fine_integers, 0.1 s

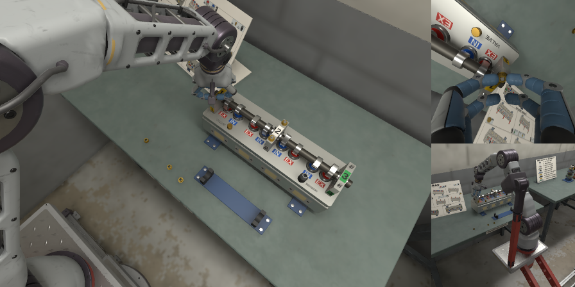R 884 42 1060, 15 12 -98, -64 77 0, 10, tips 19 -14 131, 18 13 131, -18 11 131, -18 -12 130. Base. Camera 558 -249 1639, 32 28 -91, 65 -76 -1
88352,4215,106014,-9999,27788,919,1019,1863,-1359,13088,1842,1261,13095,-1842,1076,13050,-1842,-1229,13017,0,0,0

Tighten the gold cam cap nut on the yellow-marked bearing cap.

88313,4249,105929,-10377,27622,1081,1259,1863,-1583,13069,1842,1289,12987,-1842,576,13050,-1842,-829,13117,2,2,1
